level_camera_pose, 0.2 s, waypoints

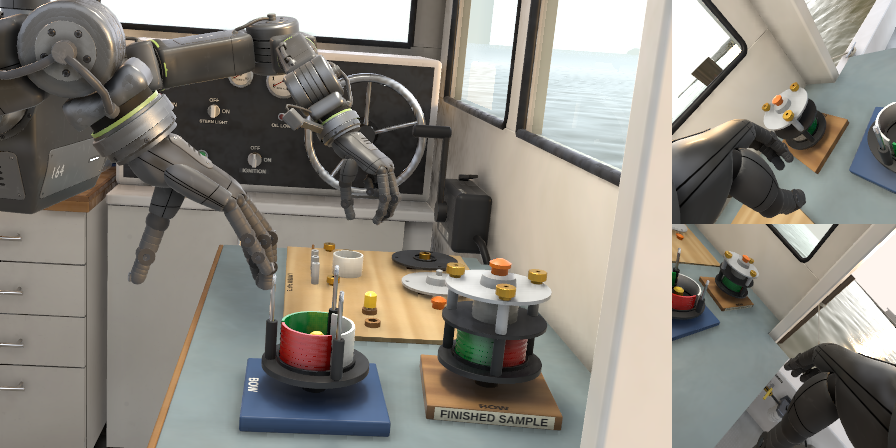R -97 198 643, 0 100 1, 97 0 23, 81, tips 13 -10 103, 18 89 104, 3 90 105, -11 90 102, -24 88 86. L 59 249 1141, 1 100 -5, -91 3 41, 30, tips 12 -18 105, 20 -61 106, 5 -60 105, -8 -34 56, -18 -32 50. Base. Camera 467, 2 23 97, 100 -7 0
R476550411500600501597500523081t500500500i500500500m500500500r500500500l500500500 L515562535501600495409503541030t500500500i500500500m500500500r500500500l500500500 B500500500

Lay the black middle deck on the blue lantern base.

L524564552501600496405503530030l500499499
